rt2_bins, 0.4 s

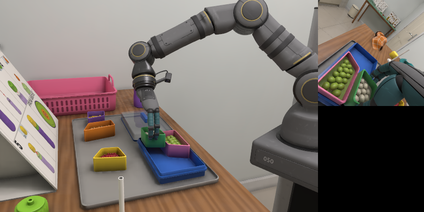R 400 -276 67, -1 2 -100, 55 83 1, 54, tips 13 5 105, 18 72 106, 3 70 106. Base. Camera 851 223 368, -65 -69 -32, -73 69 2

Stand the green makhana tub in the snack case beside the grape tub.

0 127 127 120 128 128 128 132 128 128 128 128 128 128 128 128 128 128 128 128
